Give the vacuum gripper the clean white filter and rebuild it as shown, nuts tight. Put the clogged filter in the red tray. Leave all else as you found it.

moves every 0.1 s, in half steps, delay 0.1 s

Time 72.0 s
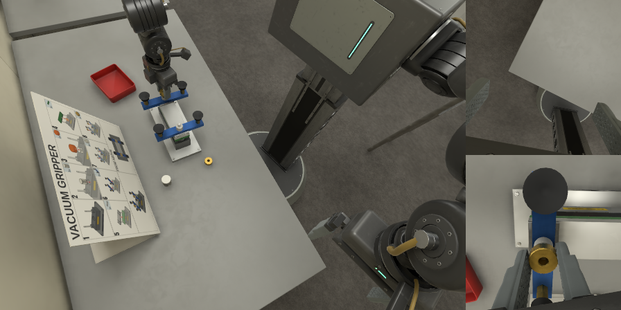C563 R466675390500600500566500425027e446582442 L557604255500600500433500574110e616526273

R500500500500390500500
R500500500500372500500
R500500500500368500500e500490498
R500500500500366500500
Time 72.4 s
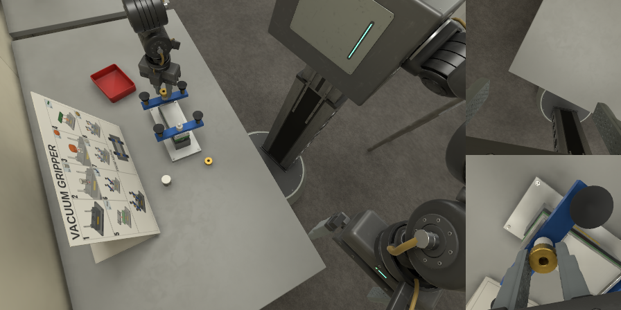C563 R466675390500600500600500496027e446581441 L557604255500600500433500574110e616526273

R500500500500366500500
R500500500500368500500e500488498
R500500500500366500500
R500500500500366500500
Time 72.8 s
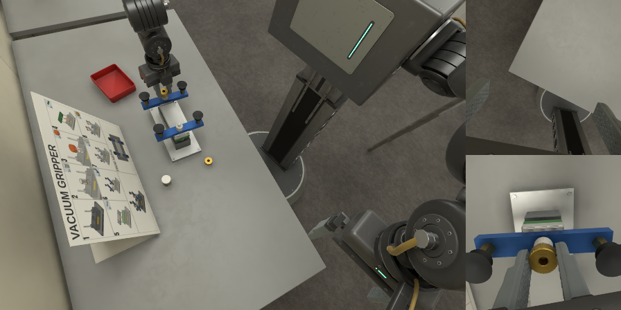C563 R466675390500600500566500575027e447579441 L557604255500600500433500574110e616526273

R500500500500366500500e502490494
R500500500500366500500
R500500500500366500500
R500500500500368500500
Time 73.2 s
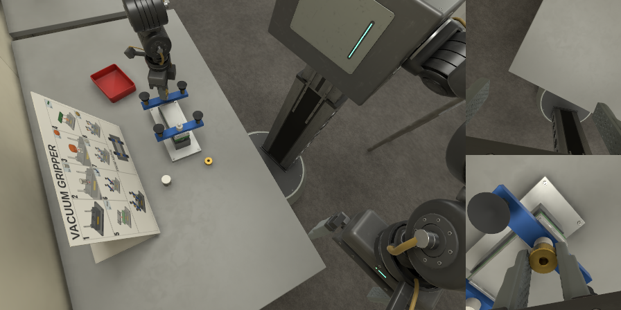C563 R466675390500600500495500600027e447577440 L557604255500600500433500574110e616526273

R500500500500366500500e502490494
R500500500500368500500
R500500500500368500500
R500500500500368500500e502486492
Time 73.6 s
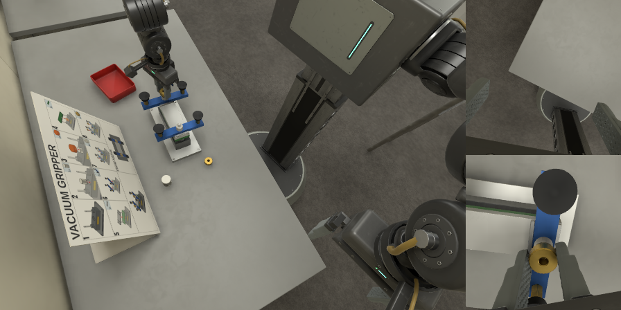C563 R466675390500600500419500559027e447576439 L557604255500600500433500574110e616527273

R500500500500366500500
R500500500500366500500
R500500500500368500500
R500500500500366500500
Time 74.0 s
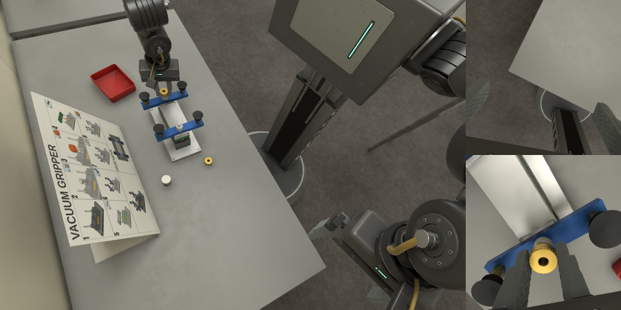C563 R466675390500600500403500476027e447574438 L557604255500600500433500574110e616526273

R500500500500364500500
R500500500500366500500e498506506
R500500500500368500500
R500500500500366500500
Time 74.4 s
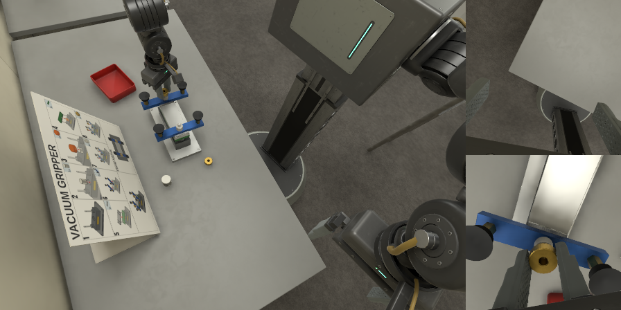C563 R466675390500600500457500410027e447574438 L557604255500600500433500574110e616526273

R500500500500392500500
R500500500500440500500
hold
hold
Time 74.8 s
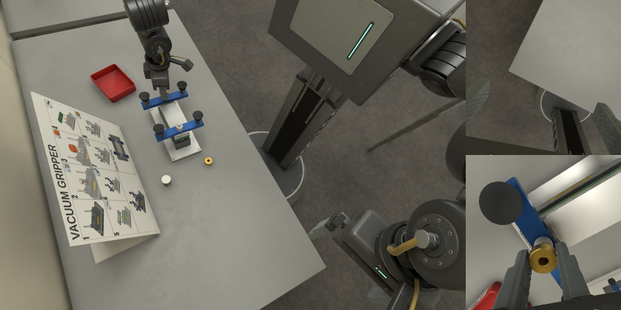C563 R466675390500600500515500401027e447574438 L557604255500600500433500574110e616526273

hold
R500500500500502500510
R500500500500512500500
R500500500500552500500e500500500
R500500500500594500500
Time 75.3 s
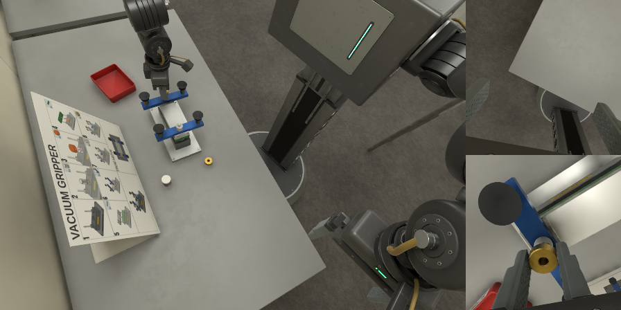C563 R466675390500600500511500401035e447574438 L557604255500600500433500574110e616526273

R500500500500622500500
R500500500500632500500e498508506
R500500500500634500500
R500500500500636500500
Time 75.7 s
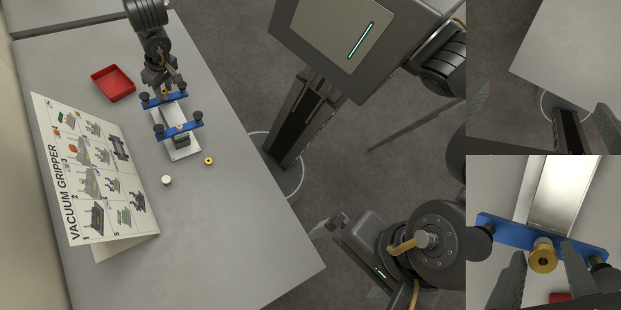C563 R466675390500600500437500422037e447575439 L557604255500600500433500574110e616526273

R500500500500636500500e500508502
R500500502500634500500
R500498500500634502500
R500500500500634500500
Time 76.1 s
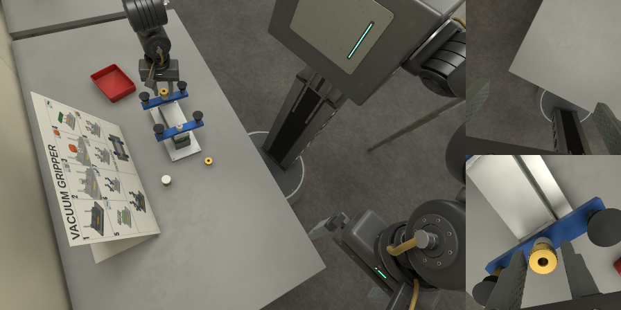C563 R466675390500600500400500500037e447577440 L557604255500600500433500574110e616526273

R500500500500634500500e500508502
R500500502500636500500
R500498500500634500500
R502500500500634500500e500504500
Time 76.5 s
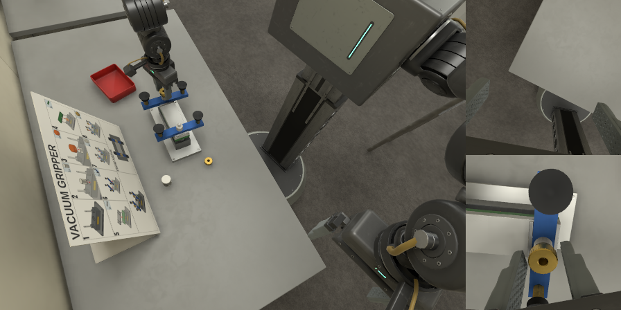C563 R466675390500600500438500578037e447578441 L557604255500600500433500574110e616526273

R500500500500634500500
R500500500502626500500
R500500500500584500500
R500500500500538500500
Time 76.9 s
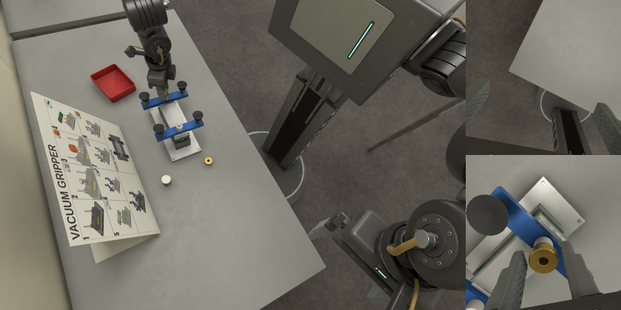C563 R466675390500600500522500598037e446580441 L557604255500600500433500574110e616526273

hold
hold
hold
R500500500500496500481
R500500500500486500500
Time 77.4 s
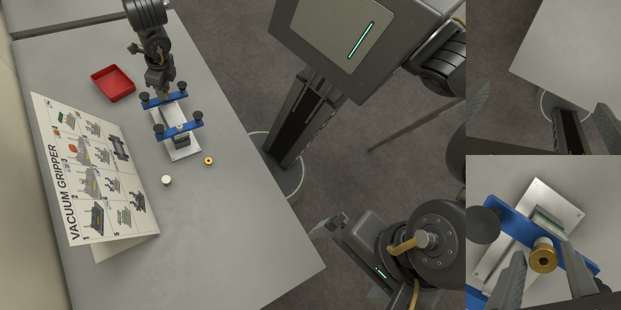C563 R466675390500600500525500597037e446580441 L557604255500600500433500574110e616526273

R500500500500450500500
R502500500500408500500
R502500500500380500500e500488496
R502500500500370500500
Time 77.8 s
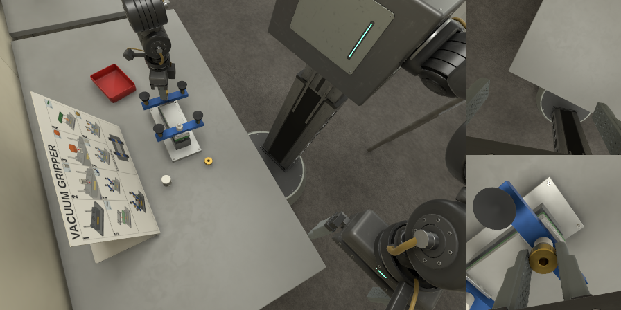C563 R466675390500600500485500599027e446580441 L557604255500600500433500574110e616526273

R500500500500368500500
R500500500500366500500
R500500500500366500500e500488498
R500500502500366500500
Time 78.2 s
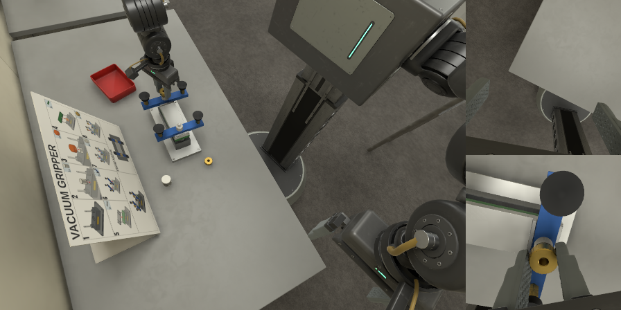C563 R466675390500600500410500543027e447578440 L557604255500600500433500574110e616526273

R500500502500366500500
R500500502500368500500e502490494
R500500502500368500500
R500500502500366500500
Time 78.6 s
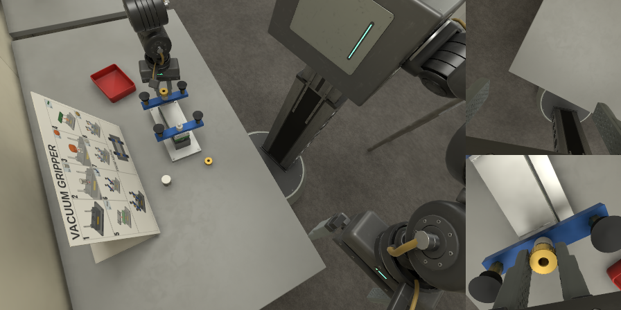C563 R466675390500600500409500458027e447576439 L557604255500600500433500574110e616526273

R500498500500364500500
R500498500500366500500e502486494
R500496500500368500500
R500496500500374500500
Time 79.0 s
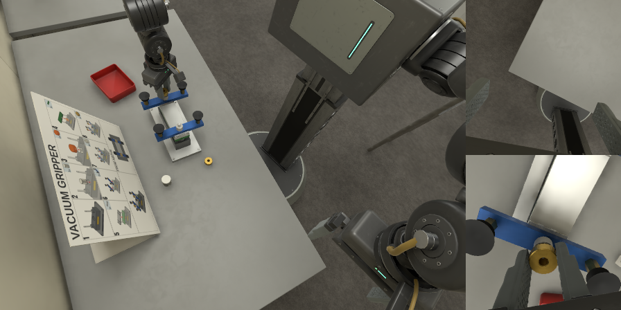C563 R466675390500600500475500403027e447574438 L557604255500600500433500574110e616526273

R500496500500414500500
hold
R500500500500492500500
hold
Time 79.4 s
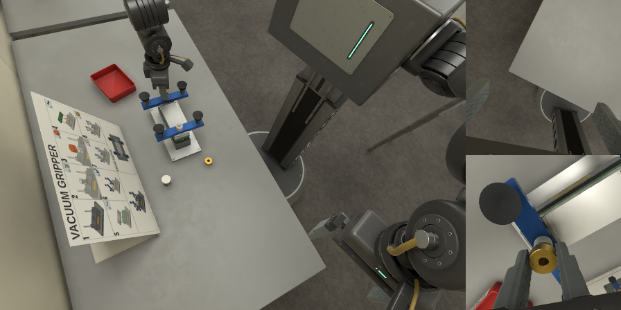C563 R466674390500600500513500401027e447573438 L557604255500600500433500574110e616526273

hold
R498480502500510500500
R496462506500522500500
R493462514500552500500e503474522
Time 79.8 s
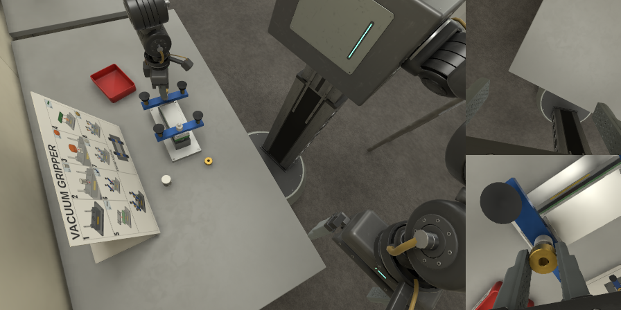C563 R465671390500600500507500400027e447571440 L557604255500600500433500574110e616526273

R489482525500580500500e501488528
R486502531500604500500
R484516535500616500500
R484528535500620500500
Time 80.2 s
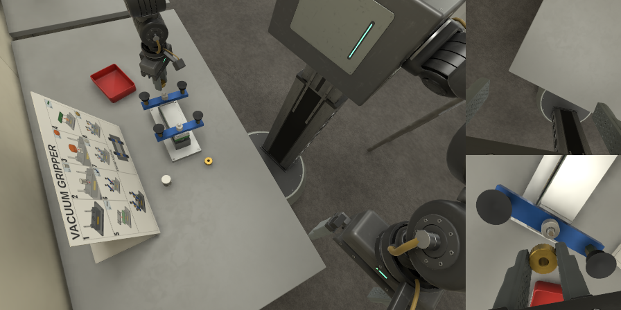C563 R464669394500600500457500410027e447570444 L557604255500600500433500574110e616526273

R482534535500622500500e498528538
R484538535500622500500e500528534
R484542535500622500500e500528534
R484550535500624500500
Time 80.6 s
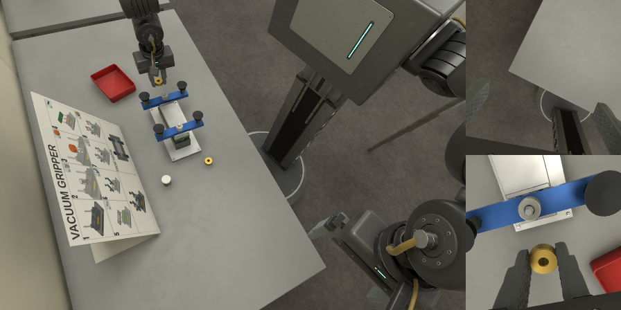C563 R460676401500600500405500469027e447576451 L557604255500600500433500574110e616526273

R482556535500624502500
R482564535500622502500
R484570535500620500500
R486582531500614500500e505554518
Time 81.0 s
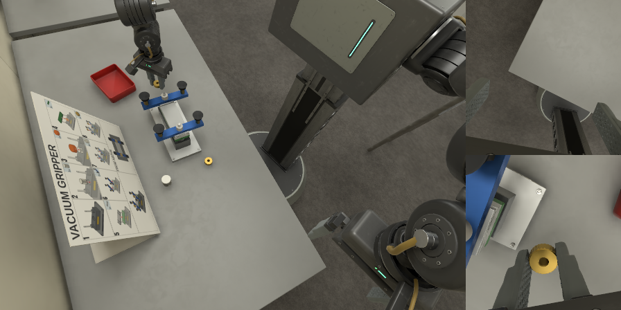C563 R457687408500600500412500548027e447584457 L557604255500600500433500574110e616526273

R487590529500600500500e504552508
R491584519500566502500e504550500
R495566510498534502500e504540496
R498546504e504530494
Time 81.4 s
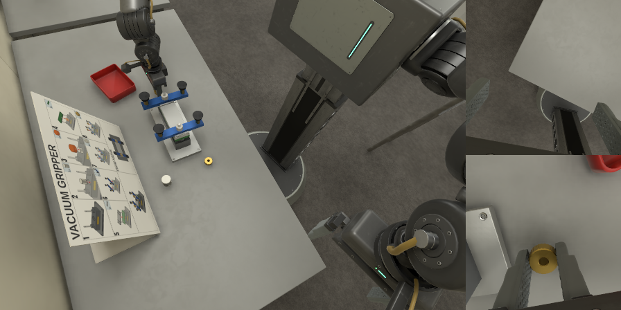C563 R455704413500600500453500588027e448594459 L557604255500600500433500574110e616526273

R500528502
R502514498500500500500
hold
hold
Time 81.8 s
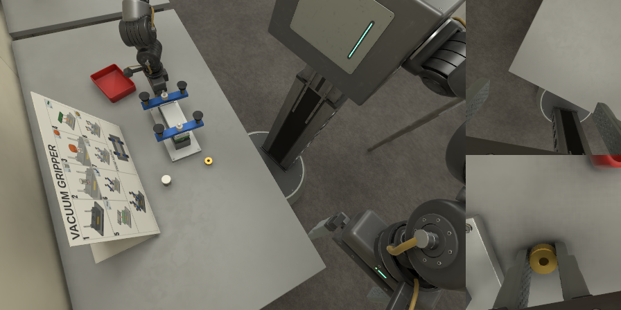C563 R454709413500600500455500589027e449598458 L557604255500600500433500574110e616526273

hold
R500500500500500500514
hold
hold
hold
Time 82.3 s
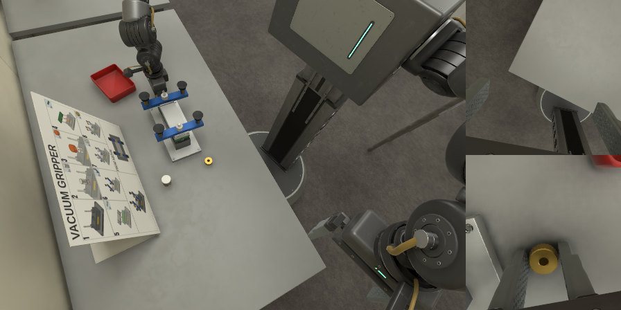C563 R454709413500600500455500589041e449598458 L557604255500600500433500574110e616526273

R500496500
R500478500
R500454500
R502424498
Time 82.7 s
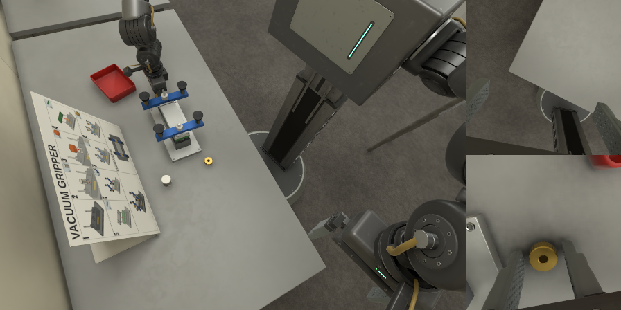C563 R454705413500600500455500589041e448596459 L557604255500600500433500574110e616526273

R506402494
R509388483
R515388471e496436492 Le500502500
R522394457e495438472
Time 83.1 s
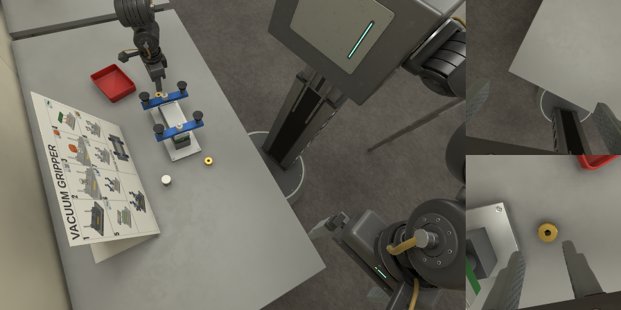C563 R456685410499600499455500589041e448585462 L557604255500600500433500574110e616526273

R529404442e493444450
R536418428e494452428
R542432416e495456412
R547450405e499464396
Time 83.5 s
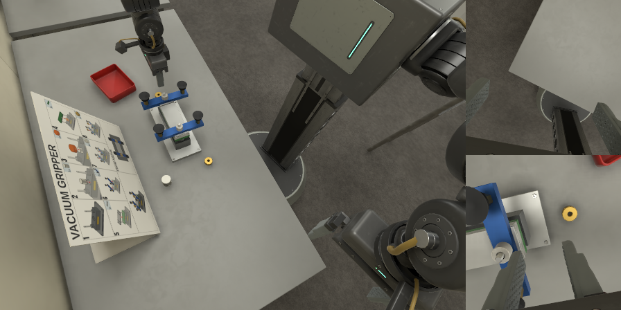C563 R461671399499600500455500589041e447578455 L557604255500600500433500574110e616526273

R549466399e504472386
R553484395
R553498397
R551514399
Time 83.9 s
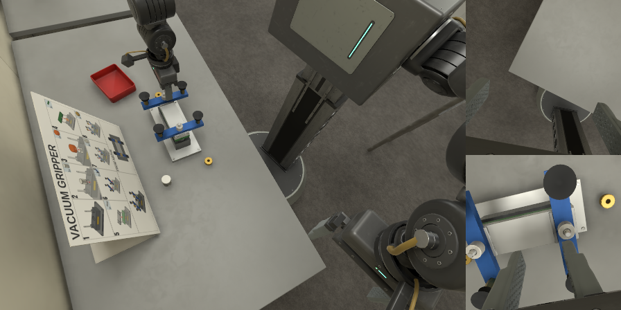C563 R471665380500600500455499589041e448572434 L557604255500600500433500574110e616526273

R549528403
R542544422
R529550442
R514548469e512532463
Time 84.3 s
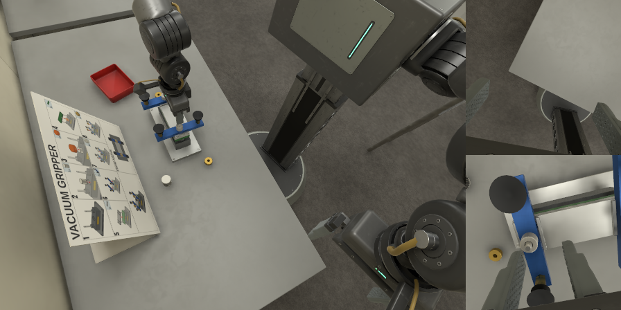C563 R479671363500600501455499589041e452576413 L557604255500600500433500574110e616526273

R505542488e505522482
R500534498e502522494
R500528502e500520498
hold
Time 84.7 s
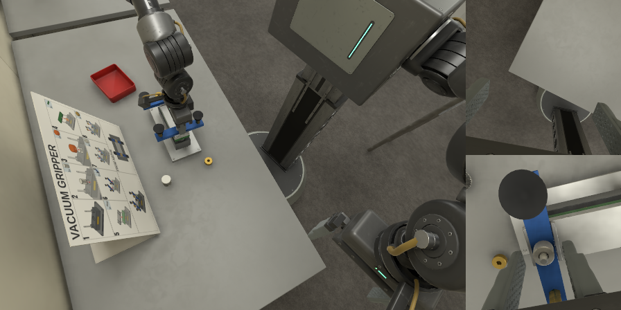C563 R480679360500600500455500589041e454581407 L557604255500600500433500574110e616526273

R500506500
hold
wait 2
R500500500500500500473
hold
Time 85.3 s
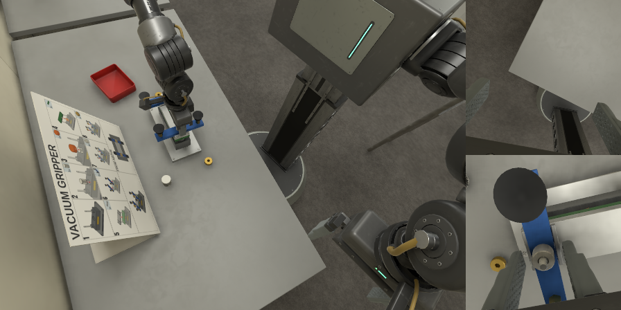C563 R481680360500600500455500589041e454583407 L557604255500600500433500574110e616527273

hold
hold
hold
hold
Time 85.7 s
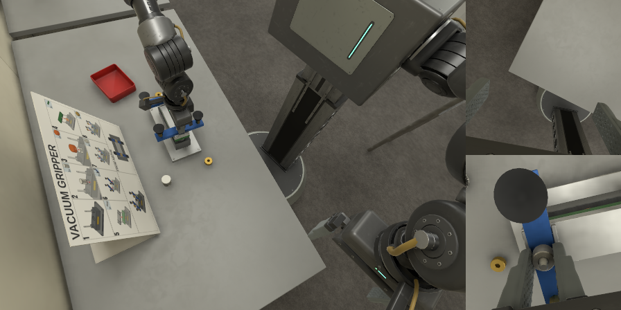C563 R481680360500600500455500589021e454583407 L557604255500600500433500574110e616527273

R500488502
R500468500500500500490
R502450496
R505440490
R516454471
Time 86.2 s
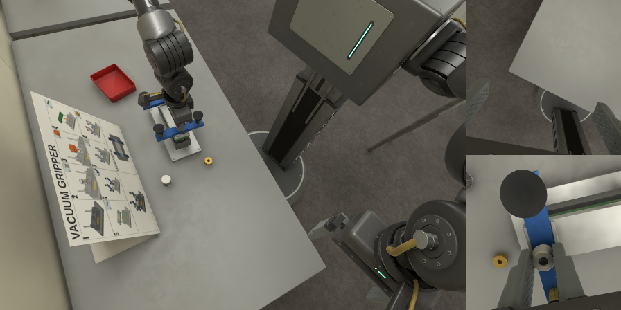C563 R481674360500600500455500590021e454578407 L557604255500600500433500574110e616527273

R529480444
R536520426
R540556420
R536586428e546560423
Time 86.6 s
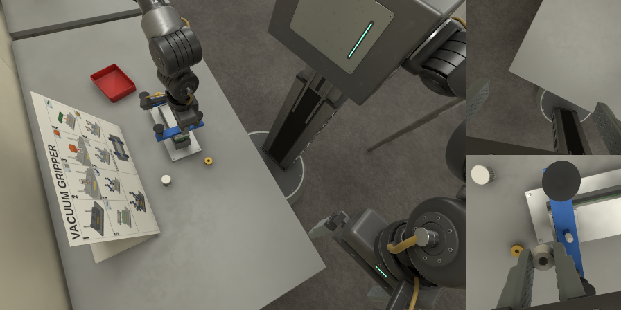C563 R485671351500600500455500589022e458577399 L557604255500600500433500574110e616526273

R529604442e543570440
R520614461
R513618475
R507606486
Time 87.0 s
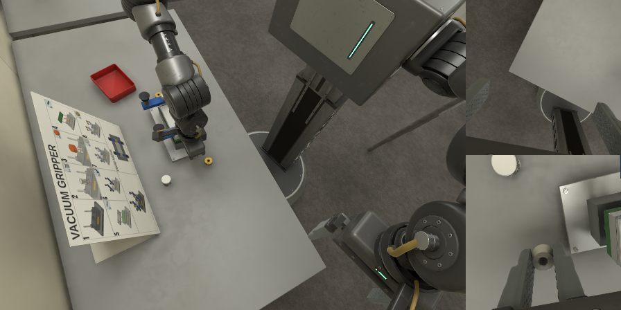C563 R491692339500600501455499589021e468595385 L557604255500600500433500574110e616526273

R504586492
R500562498
R500540500
R500522502
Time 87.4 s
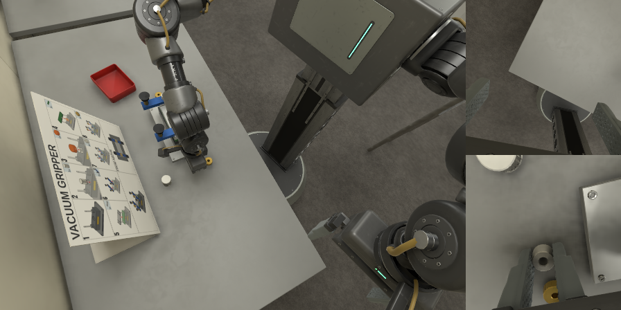C563 R492707337500600501455499589021e471604384 L557604255500600500433500574110e616526273

R500510502
hold
hold
hold
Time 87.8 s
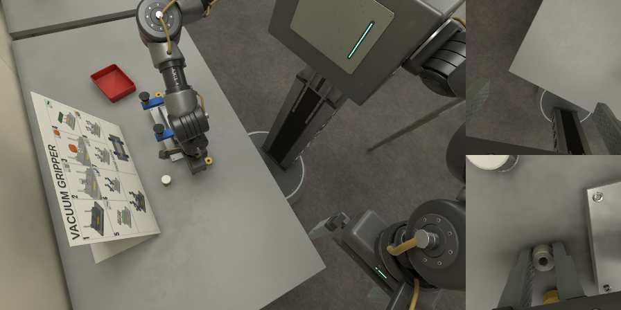C563 R492709338500600500455500589021e472605384 L557604255500600500433500574110e616526273

R500500500500500500517
hold
hold
hold
R500488500
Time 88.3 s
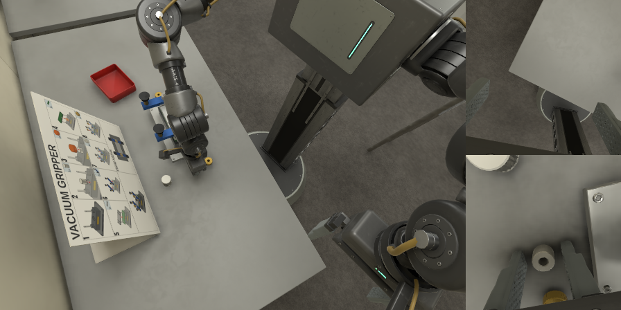C563 R492709338500600500455500589038e472605384 L557604255500600500433500574110e616526273

R500468500
R500438502
R500412504
R495392512e473420515
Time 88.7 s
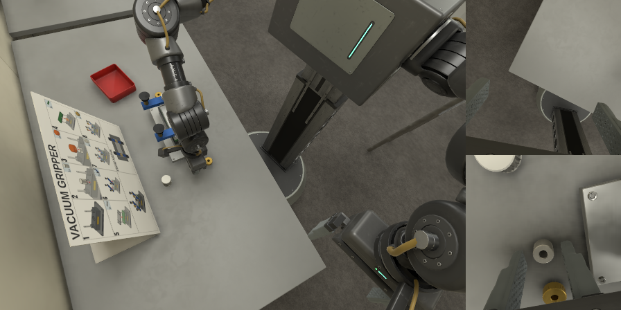C563 R492704338500600500455500589038e470602384 L557604255500600500433500574110e616526273

R489388523e469412526
R482390535
R475398549
R467410566
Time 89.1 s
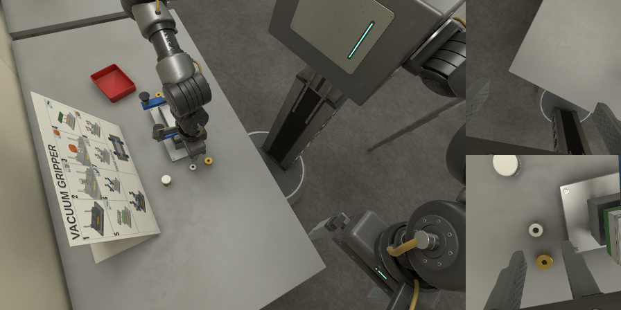C563 R490683341500600500455500589038e464586389 L557604255500600500433500574110e616526273

R460424578e458430578
R455442591e461430588
R451456599e463444596
R449476605e460470610
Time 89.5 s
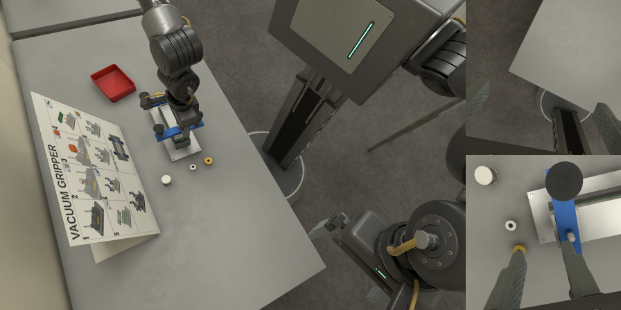C563 R482667358499600500455500589038e455570408 L557604255500600500433500574110e616527273

R447490605e466490610
R447508605e468504614
R449522601e476514607
R457536588
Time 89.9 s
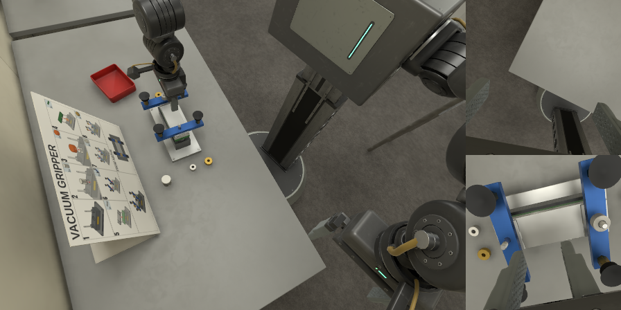C563 R473665375500600500455500589038e450569424 L557604255500600500433500574110e616527273

R466546570
R478550545e491544549
R489548523
R496540506
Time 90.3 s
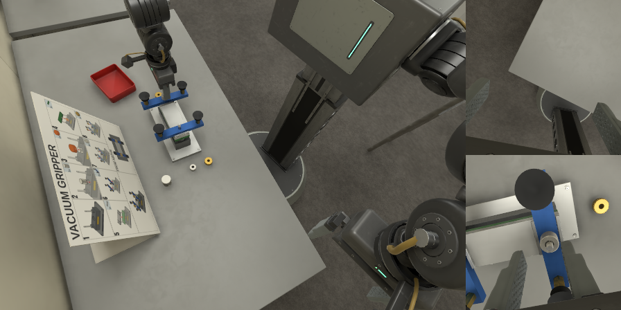C563 R466673389500600500455500589038e447575439 L557604255500600500433500574110e616527273

R500532500
R500522498
hold
R500502500
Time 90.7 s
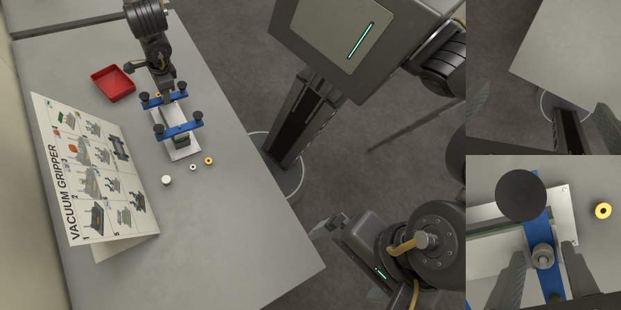C563 R466680390500600500455500589038e447581439 L557604255500600500433500574110e616527273

hold
hold
R500500500500500500475
hold
hold
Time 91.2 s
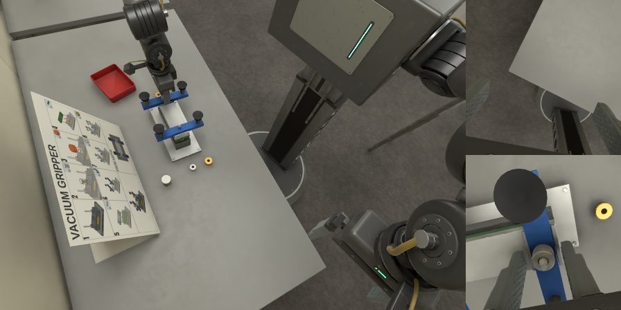C563 R466680390500600500455500589038e447581439 L557604255500600500433500574110e616527273

hold
hold
hold
R500488500
R500468500
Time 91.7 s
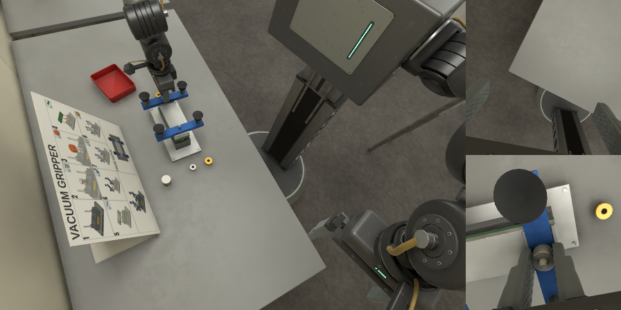C563 R466680390500600500455500589021e447581439 L557604255500600500433500574110e616527273

R500452506
R503448516
R504462542
R506486574
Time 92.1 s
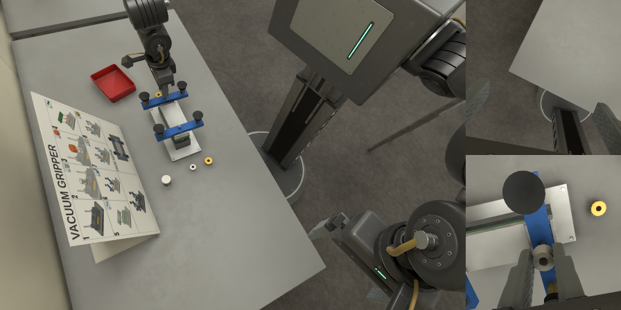C563 R466673391500600500455500589021e447576442 L557604255500600500433500574110e616527273

R507522598
R505554602e507536590
R505580592e508548578
R506598574e509558558
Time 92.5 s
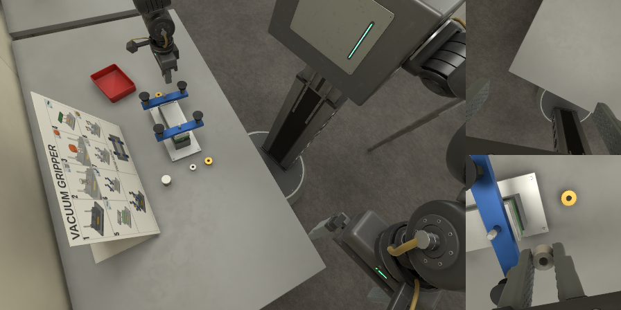C563 R467675407500600500455500589021e447579457 L557604255500600500433500574110e616527273

R505608554e508566538
R504614536e507568514
R501604522
R501582510
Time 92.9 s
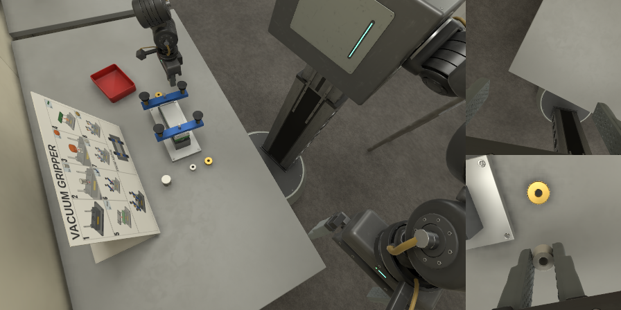C563 R468698419500600501455500589021e449593464 L557604255500600500433500574110e616526273

R500560504
R500538500
R500520498
R500508500
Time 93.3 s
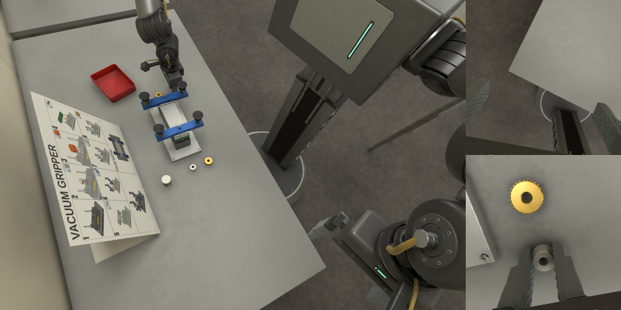C563 R468708420500600500455500589021e449599463 L557604255500600500433500574110e616526273

hold
hold
R500500500500500500521
hold
hold
